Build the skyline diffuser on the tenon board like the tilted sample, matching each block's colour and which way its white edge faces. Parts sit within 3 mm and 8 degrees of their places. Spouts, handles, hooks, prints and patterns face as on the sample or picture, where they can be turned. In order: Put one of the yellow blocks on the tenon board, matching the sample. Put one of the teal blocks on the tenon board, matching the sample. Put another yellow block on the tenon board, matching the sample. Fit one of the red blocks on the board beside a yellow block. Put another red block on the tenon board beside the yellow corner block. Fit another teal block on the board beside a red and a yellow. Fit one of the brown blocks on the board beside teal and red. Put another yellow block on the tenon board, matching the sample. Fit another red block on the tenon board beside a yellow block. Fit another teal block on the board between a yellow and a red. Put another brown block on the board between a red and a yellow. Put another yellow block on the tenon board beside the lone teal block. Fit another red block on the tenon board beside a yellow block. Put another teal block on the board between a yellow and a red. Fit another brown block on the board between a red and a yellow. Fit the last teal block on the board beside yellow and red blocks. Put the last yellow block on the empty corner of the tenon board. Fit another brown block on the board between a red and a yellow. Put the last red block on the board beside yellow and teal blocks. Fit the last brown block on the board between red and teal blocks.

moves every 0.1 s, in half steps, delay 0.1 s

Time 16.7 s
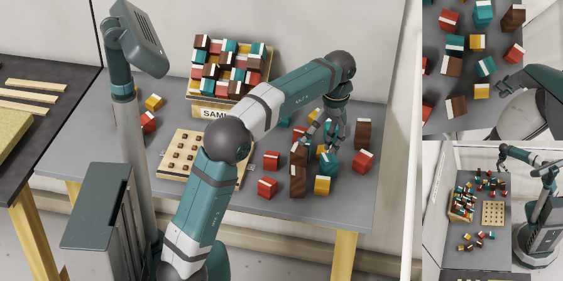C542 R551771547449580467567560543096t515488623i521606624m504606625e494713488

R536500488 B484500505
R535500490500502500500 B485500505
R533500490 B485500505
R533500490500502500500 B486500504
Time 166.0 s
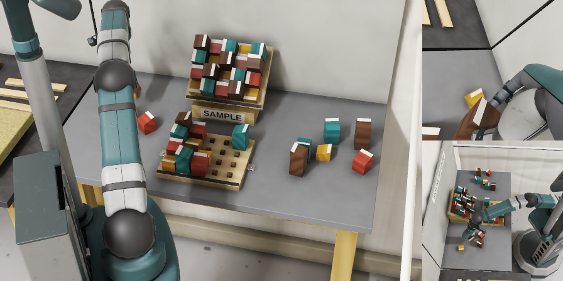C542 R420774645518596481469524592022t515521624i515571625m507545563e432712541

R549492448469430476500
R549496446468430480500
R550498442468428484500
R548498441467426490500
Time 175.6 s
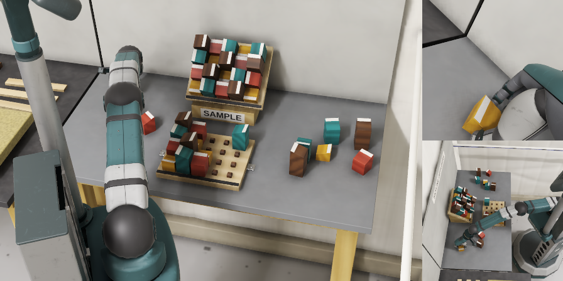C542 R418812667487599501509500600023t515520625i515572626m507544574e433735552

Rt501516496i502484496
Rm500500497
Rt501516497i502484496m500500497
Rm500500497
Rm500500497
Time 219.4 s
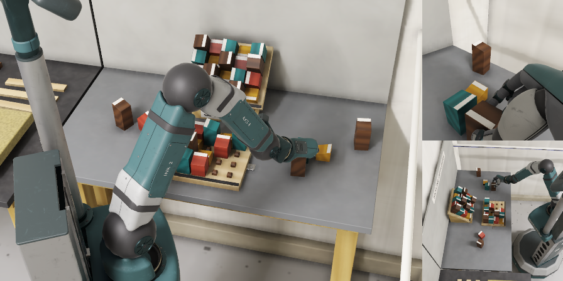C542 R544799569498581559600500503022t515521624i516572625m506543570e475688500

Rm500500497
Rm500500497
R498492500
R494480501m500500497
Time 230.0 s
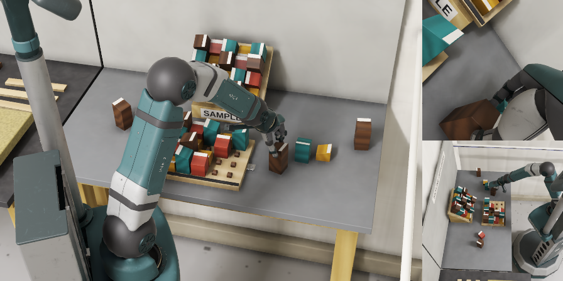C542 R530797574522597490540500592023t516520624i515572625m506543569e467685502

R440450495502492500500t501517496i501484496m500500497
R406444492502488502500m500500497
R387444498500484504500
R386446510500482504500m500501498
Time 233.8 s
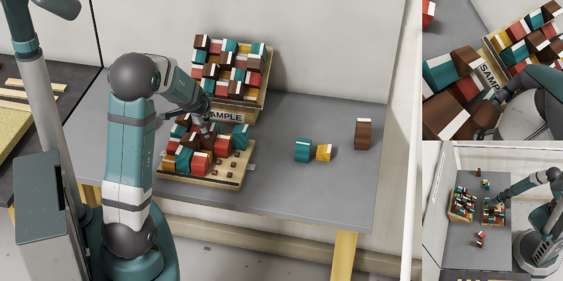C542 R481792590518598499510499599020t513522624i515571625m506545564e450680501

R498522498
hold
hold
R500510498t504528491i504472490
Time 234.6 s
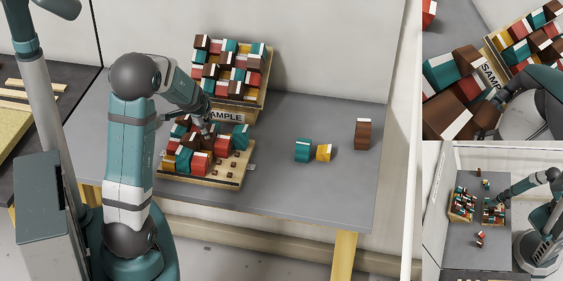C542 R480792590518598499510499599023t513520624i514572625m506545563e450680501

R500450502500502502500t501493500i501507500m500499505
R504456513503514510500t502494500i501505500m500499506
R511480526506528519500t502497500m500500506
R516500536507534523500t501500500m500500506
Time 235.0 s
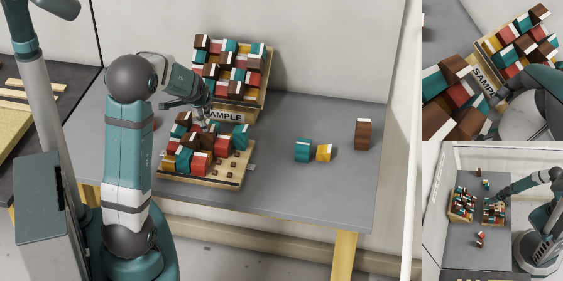C542 R481785592513599499517499599032t514514624i515579625m506544568e449679497

R516512536507532521500m500500505
R509516521504520513500m500499504
R503518506
R500518500m500500501
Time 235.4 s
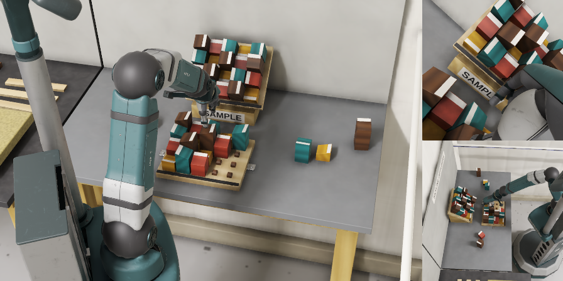C542 R483787598501600501534499594032t515514624i515579625m506544573e451681503

R498516498500500500500
R498518498
R498522498t501501501
R496526498
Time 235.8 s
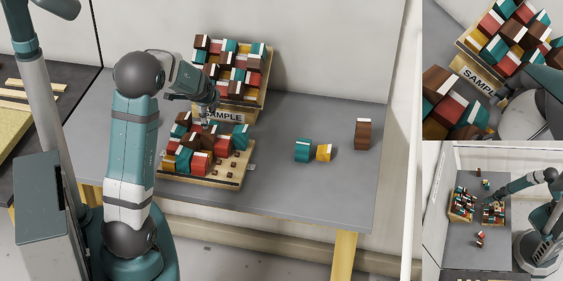C542 R483789598500600501535499594032t514514624i515579625m506544574e452682504

R496530498t502501501
R496532498
R498530498
R498514500
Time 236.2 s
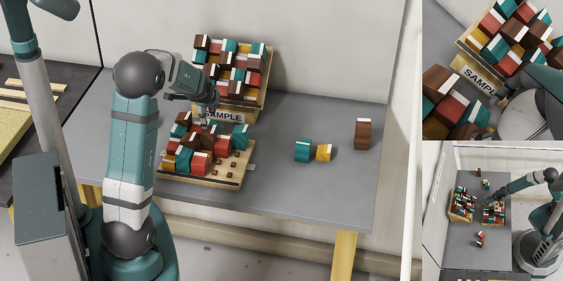C542 R482789598500600500535500594030t516516624i515579625m506544574e452682505

R498500502t499499501
R498498502
Rt498499501
hold
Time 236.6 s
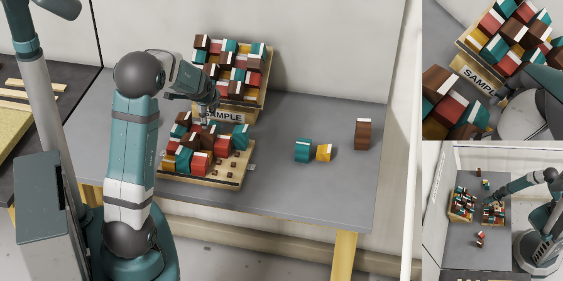C542 R483789598500600500535500594031t516515625i515579625m506544574e452682504

Rt498499500
R500496500t498495499i500503500
R506482499502502500500
R519466496504508502500i500502500
R556474487507526507500t500499500
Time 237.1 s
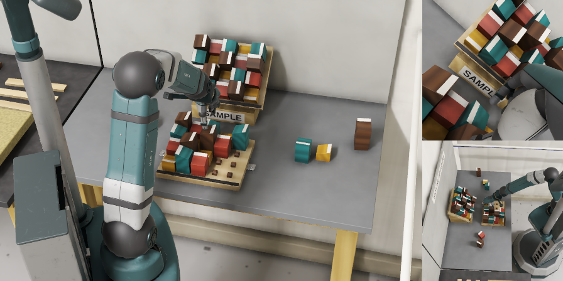C542 R483788598500600501535499594034t515513625i515580625m506544574e452681503

R596492476512544514500t501501500
R617508470518554518500
R619516469520556519500
R619520467522558519500
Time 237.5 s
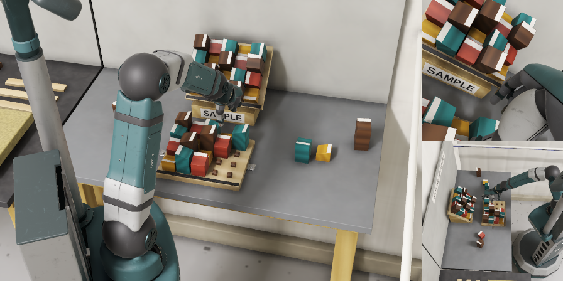C542 R499784594493599511559496580036t515512624i515582625m506544574e455681501

R621522467524558519500
R621522465526558519500
R622522463526556517500
R622522463526552515500
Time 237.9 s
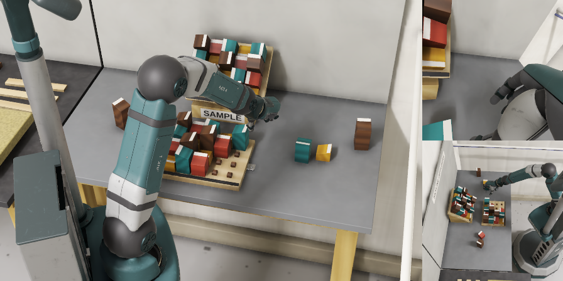C542 R522788589487594531587496549036t515512624i515582625m506544574e464684503

R617522464525546513500
R594518471517534508500
R563514480511522505500
R534506488
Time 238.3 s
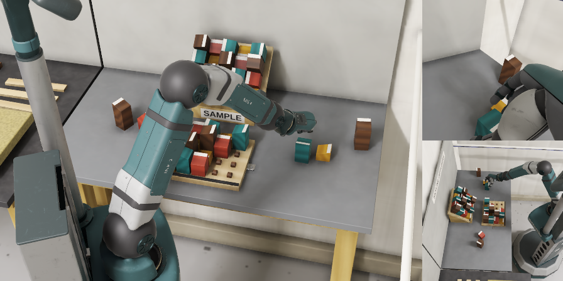C542 R545792584491586549598500518036t515512624i515582625m506544574e474689504

hold
R504500497
hold
R502502498500500500500
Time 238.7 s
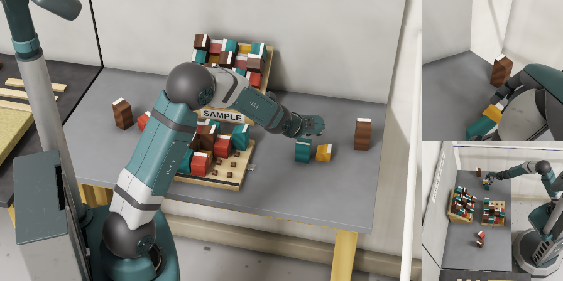C542 R549793583493585552599500513036t515512624i515582625m506544574e476690505

R500512498
R500526500
R502538500
R502542500
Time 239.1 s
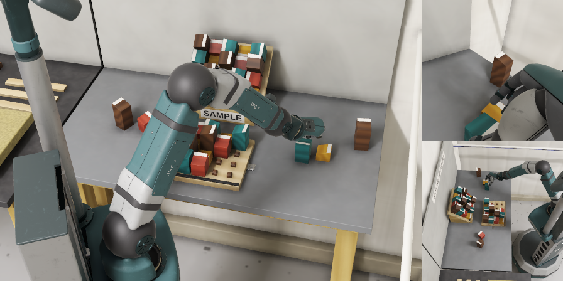C542 R549796582493585552599500513036t515512624i515582625m506544574e478691505

R500536500
R500522500t500505500i500495500
R500510500
Ri500495500
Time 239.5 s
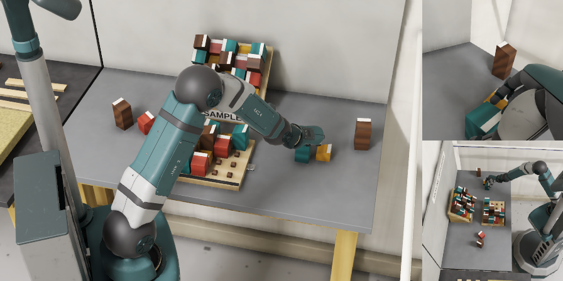C542 R549803583493585552599500513034t515513624i515581625m506544574e481695508

Rt500504500i500495500m500500501
Rt500499500
Ri500496500
Rt500503500i500498500
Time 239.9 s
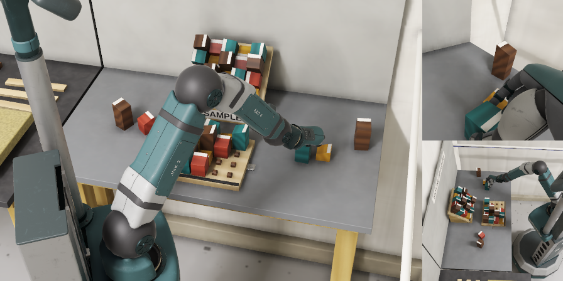C542 R549803582493585552599500513028t515516625i515575625m506544573e481695508

Rt500505500i500498500m500500498
R498502500498498500500t500506500i500497500m500500497
R498502502490490499500m500500497
R500500504480482496500i500496499m500500497
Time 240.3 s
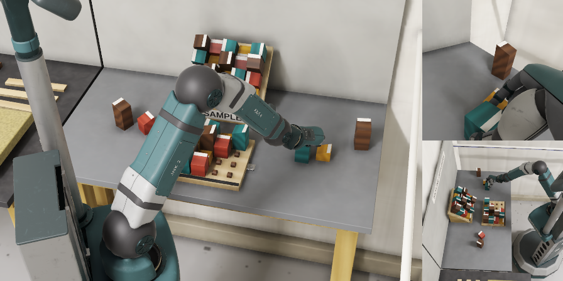C542 R549803582493586551599500514027t516516625i515574625m506544572e481695508

R501498508473472493500t499505499i500495499
R501498508467466492500i501495499
R501498506467462490500
R499498506469460488500
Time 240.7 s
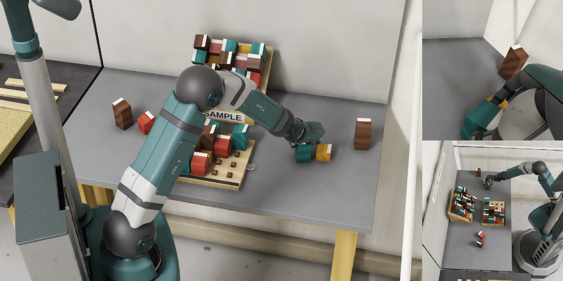C542 R549803583490593536596499528024t515518625i515572625m506544569e481695509

R497498506472460484500
R497498506474458483500
R497498506474458483500
R495500505476458481500
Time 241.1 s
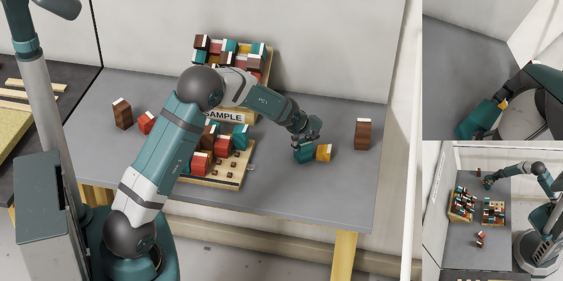C542 R549803583494599510582499558024t515519624i516572625m506544569e481696511

R495500505478458479500
R494500503481458477500
R494500503483458476500
R494500503483458474500t501504500
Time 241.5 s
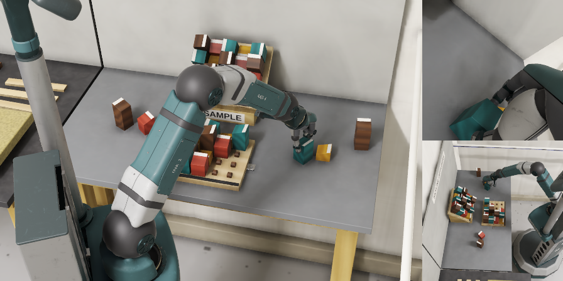C542 R549803583508599494560500580024t515519624i516571625m506544569e481697512

R494500501487464476500
R496500500490474481500
R498500500495486489500
hold
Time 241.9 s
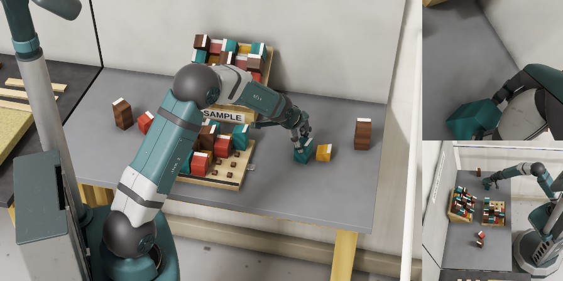C542 R549803583528595489538500593023t515519625i516571625m506544569e479696512

hold
hold
Rt501506499i500495499m500500499
R500496500t501507499i500494499m500500498
R496482500501508506500i500493499m500500497
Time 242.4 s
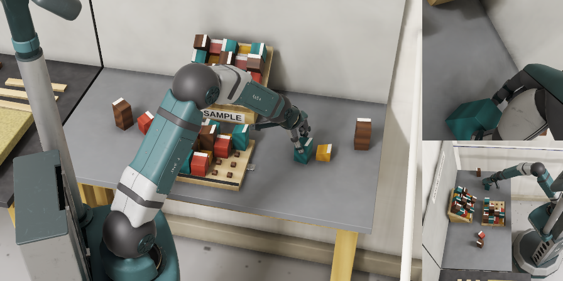C542 R549803583529595488536500593023t515519625i516571625m506544568e479696512

R490468499504518517500t501507499m500500497
R476460495506536533500m500501498
R463458493506552547500m500501498
R457462493503562553500t500509499i501492499
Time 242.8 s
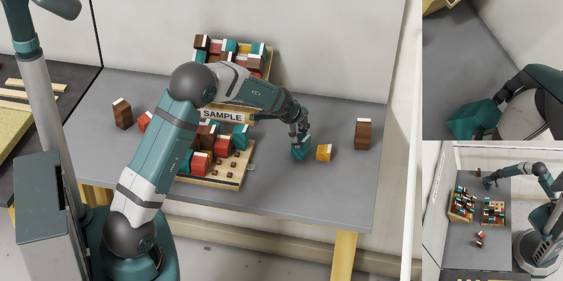C542 R547799583520597488544502590023t516519624i515571625m506544565e477694510

R457468493502566551500t500510498i501490498
R459474493498570548500t501512498i502488498m500500499
R459476491494572546500t501513497i502487497
R459478491491574543500t501515497i502485497
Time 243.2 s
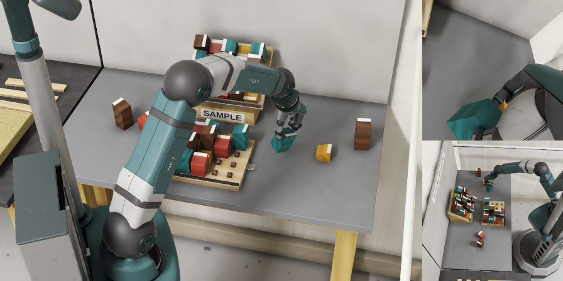C542 R535791582474596492578525557023t516520624i515571625m506545564e475692509

R459480491489576539500i502485496
R459480491486576534500t501515497
R457480491480576532500
R455478490476578527500
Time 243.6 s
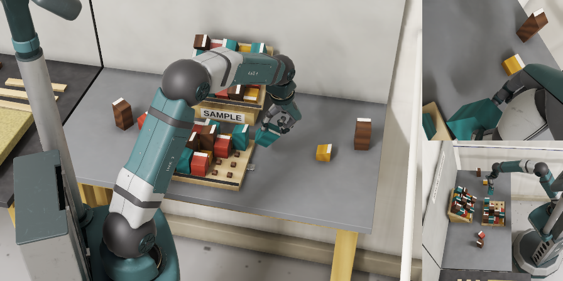C542 R525786580448585507585551509022t516520624i515570625m506545563e474692509

R453480490473578523500
R451478490467576518500
R451476492464576516500
R448474494459574509500
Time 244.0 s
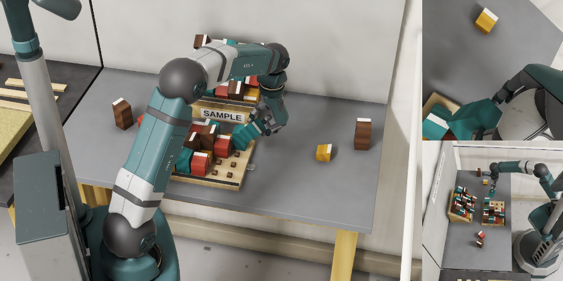C542 R516782579442579522569561461022t516520624i515570625m506545563e472692511

R444474493455572504500
R438472494452568498500
R434470496449564492500
R428472497445560485500
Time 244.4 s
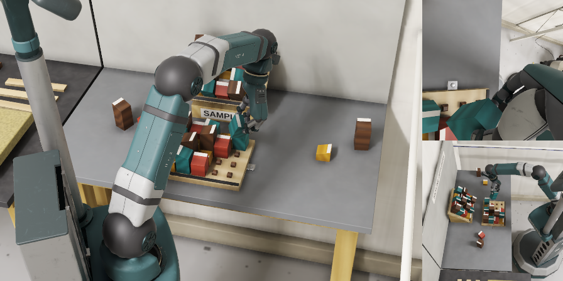C542 R504776577454585526527542413022t516520624i515570625m506545563e470693516

R428478497446552481500
R444494499458538483500
R464510498471524486500
R484512498485512494500
